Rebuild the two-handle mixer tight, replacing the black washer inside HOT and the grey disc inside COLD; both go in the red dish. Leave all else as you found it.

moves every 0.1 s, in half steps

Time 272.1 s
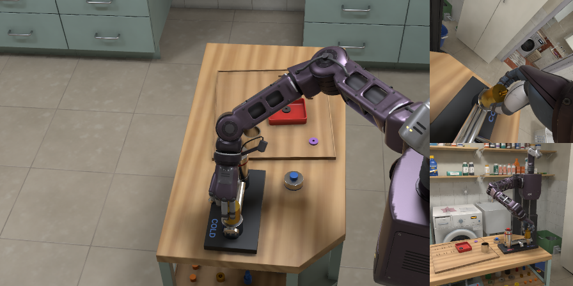C546 R488805494500600500492500400034t512514605i520562606m505561606r491536547l481535543e546734529

R504502498500376500500e409498437
R504502498500382500500e402470426
R504502498502392500500e400434412
R502500500504410499500i498491498
R502500502504448499500m500492498
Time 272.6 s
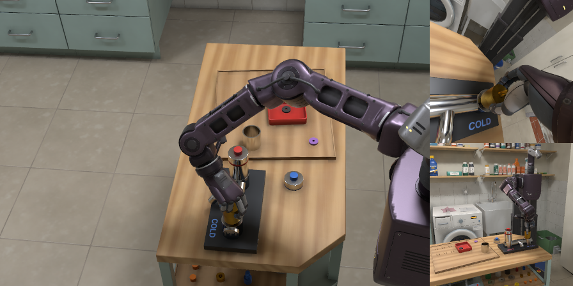C546 R488805493500600499575499434034t512513605i520560605m506560605r491536547l481535543e524726512

hold
R502500502502496500500e488486483
Rt501521496
hold
hold
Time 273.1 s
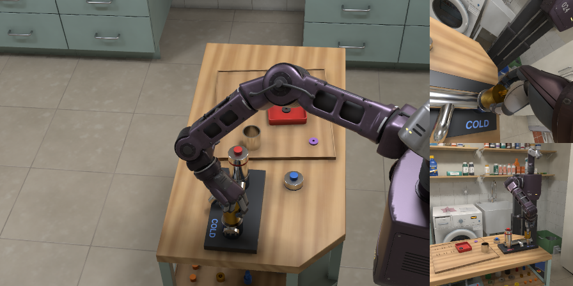C546 R488805494500600499581500441034t512513605i519561605m505560605r491536547l481535543e521723508

Rt502518497i499492499m500492498
Rt501508499i500496499m500496499
Rt500499500i500501500m500501500
Rt500497500i500502500m500502500
Rt500495500i499504500m500504500
Rt501493500i500509500m500510500r500500501l500500501
Rt501496500m500510499r500500503l501498504
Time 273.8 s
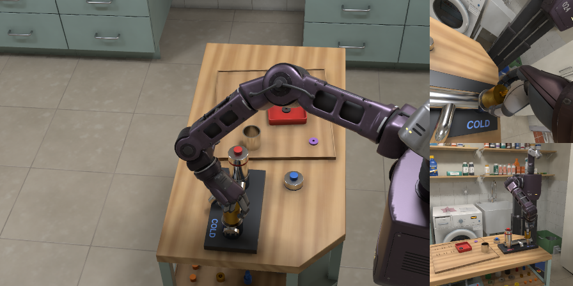C546 R489805494500600500581500441048t512507605i519568606m505568606r491536547l481535543e521724508

Rt501499500m500506499r500499503l500499503
Ri500501500r500498505l501498505
R499500496500532500500m500499500r500499503l500500503e521508526
R500500498500576500500t500501500r500500503e552522564
R502500500500610500500r500500502l500500501
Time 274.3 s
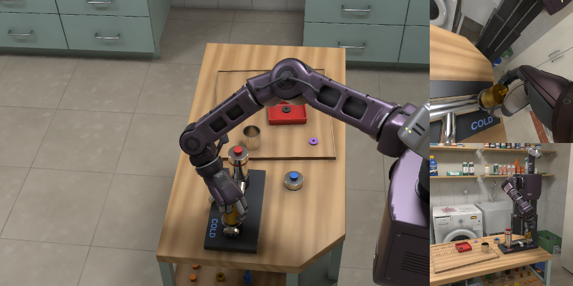C546 R488805494500600500559500419050t513507605i520570606m505571605r491535553l482534548e525725513

R504500501500618500500l501499502
R502498498500622500500
R499496496500622502500r500500501
R499496496500620502500
R500498498500618502500e576490543
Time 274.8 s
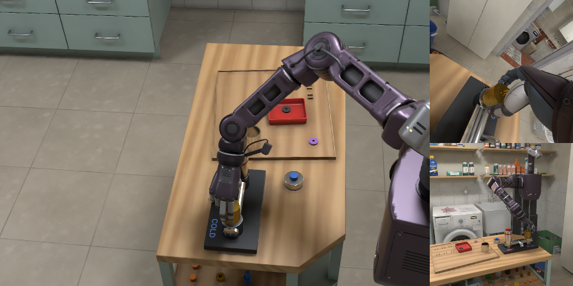C546 R488805494500600501461501408050t513508605i520570606m505571605r491534555l482532550e544722529

R502498498498594500500r500499501e567516536
R499496496496562502500
R499498496498538500500
R499500496500530500500
R500500498502528500500e476454483
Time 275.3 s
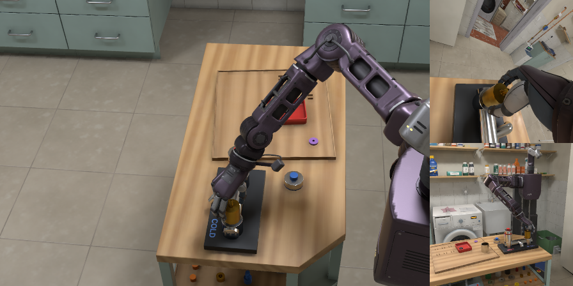C546 R488805494500600500424500435050t513508605i520570606m505571605r491534556l482532550e551719532

R502498500502526500500e482466486
R504498498500526498500
R503500496498526498500e513512508
R501500496500530500500e535542522
R499500496502548500500
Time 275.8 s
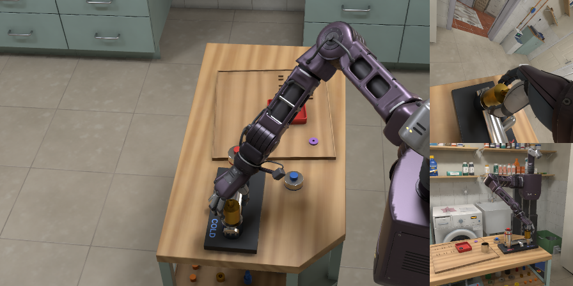C546 R489805494501600500412500452050t513508605i520570606m505571605r491534556l482532550e551718532

R500500500502572500500
R498498502502590502500e525574509
R498496500500604502500
R496496499500616502500e457536479
R498500498500620502500e427518465
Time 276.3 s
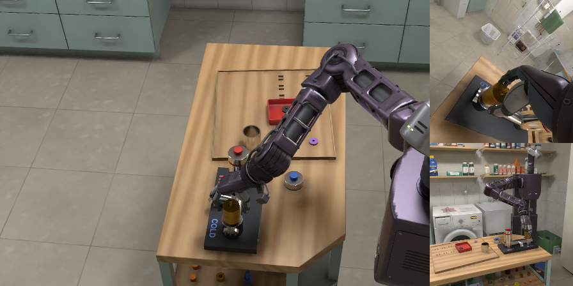C546 R488805494501600499407501536050t513508605i520570606m505571605r491534556l482532550e555735533

R497502494502620500500e392478445
R499502494502616498500e369428422
R500498498504616498500
R501494504504620499500e387404389
R501496504504610499500e419436403
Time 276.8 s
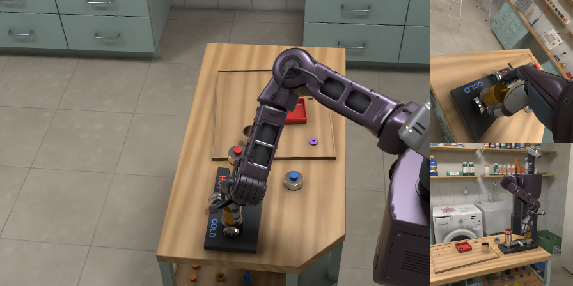C546 R488805494500600499471501596050t513508605i520570606m505571605r491534556l482532550e527720514

R500496502502570500500
R502496500502530498500
hold
hold
Rt500501500i500499500m500499500
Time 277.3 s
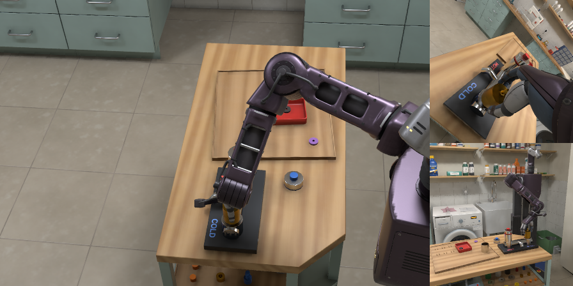C546 R488805494500600500502500600050t513508605i520570606m505571605r491534556l482532550e521717508

Rt500505500i500496500m500495500e497492494
Re495486489
Rt500505500i500496500m500495500
Rt500504500i500495500m500495500
Rt500504500i500495500m500495500
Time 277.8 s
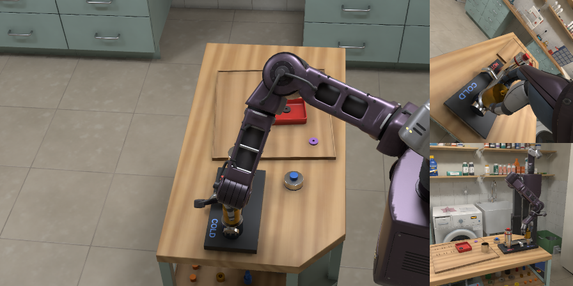C546 R488805494500600500501500600038t513513605i520565606m505564605r491534556l482532550e521715506

Rt500504500i500494500m500495500
Rt500503500i500498500m500499500
Rt501510499i500496499m500496499r500500498l500501498
Rt501517496i499493498m500493497l501500498
Rt501519496i499491498m500492497r500500497
R500498500500472502500t501519496i499489498m500490498l501500498
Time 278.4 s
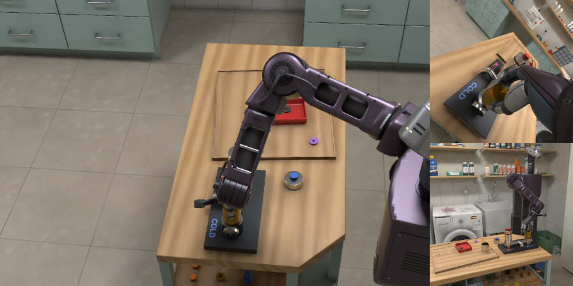C546 R488805494500600500500500600035t513515604i520563605m505562605r491533553l483533548e521715506

R498498500500428502500r500500498e519478520
R500498500500394500500m500491498r500500498l500500498e540486547
R500500498500380498500i499491498r500500498l500500498e569516582
R499500496498378500500e598544604
R499500496498380500500r500500498l500500498e614556602
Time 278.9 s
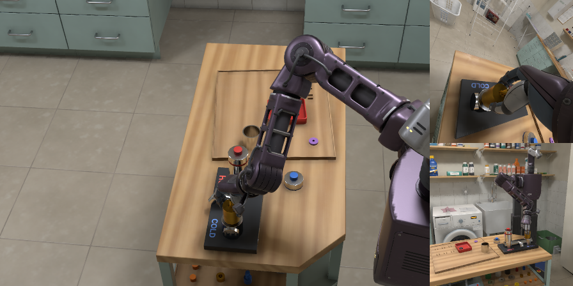C546 R488805494501600500421501562035t513514605i520562605m505562605r492533551l482533546e533716520

R501500496500380502500e616554584
R501500496500380502500e605542563
R501500496500380500500r500501498l500501499e571510537
R503502494498380498500
R501500496498402500500e478436483
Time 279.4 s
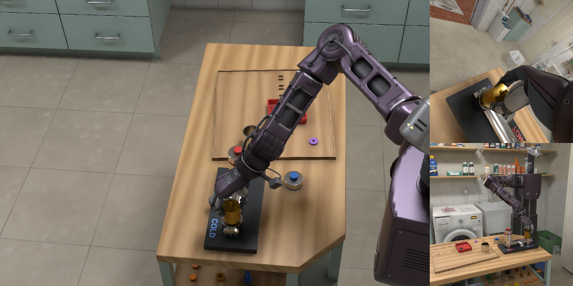C546 R488805494501600501406501465034t512515605i520563605m505563605r492534548l482534544e552720533

R500500498498438502500e471454479
R500500498498466500500e487482490
R500500498500476500500i499490498r500501499l500501499
R500500498500476500500e505518505
R499500496500474500500
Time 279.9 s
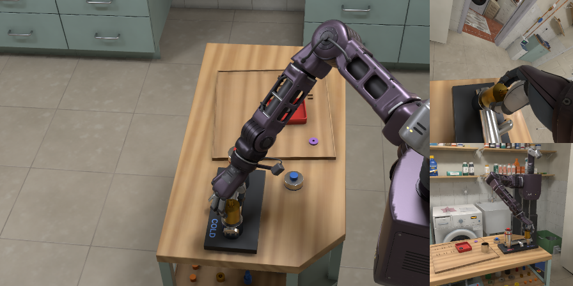C546 R488805494500600500420500439034t513515605i520562605m505562605r492535547l481535543e548715530

R501500496500474500500e527548519
R502500498500474500500
R501500496500474500500
R502500498500472500500t501517497i499491499m500492498r500501500
R502500498502446500500t501515497i499492499m500493498
